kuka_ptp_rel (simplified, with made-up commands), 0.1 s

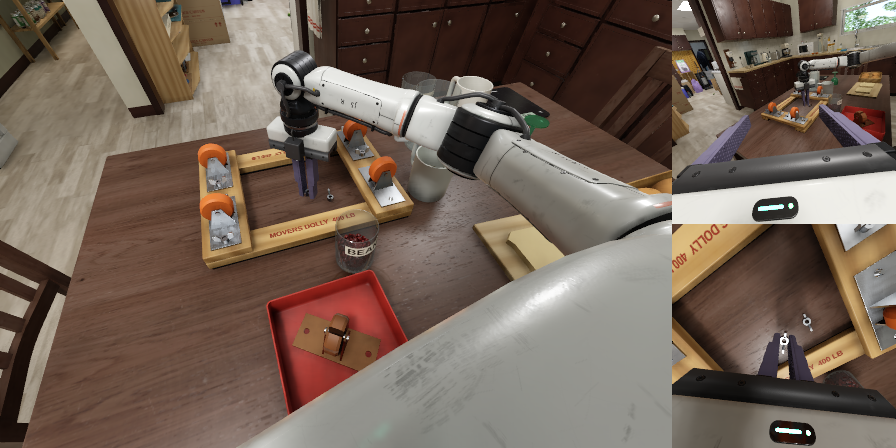R joints 73 25 -69 62 -110 95 83, 588 -208 47, 0 0 -100, -77 -64 0, 15. L joints 10 45 37 101 -64 92 -47, 434 345 308, 48 -86 -17, -87 -48 -1, 128. Torso joints 290. Base. Head -29 50. Camera 137 -36 504, 56 -30 -77, -48 -88 0

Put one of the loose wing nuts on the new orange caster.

R: PTP_REL {A1 0.93, A2 1.36, A3 -0.29, A4 0.44, A5 0.81, A6 0.47, A7 -8.43}
R: GRIP(0.0)
